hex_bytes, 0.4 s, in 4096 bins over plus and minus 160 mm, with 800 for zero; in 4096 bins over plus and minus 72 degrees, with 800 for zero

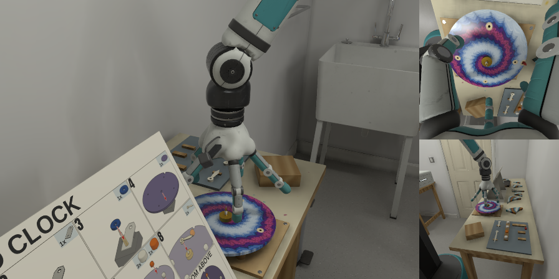R 34 428 654, 0 100 0, -22 0 97, 144, tips 0 -79 147, 112 -36 129, 47 65 147, -48 66 147, -111 -36 131. Base. Camera 524, 0 43 90, 100 -1 0

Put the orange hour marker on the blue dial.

7E09398428017FC74043480085780180080080079477580086376F802800800800800800800
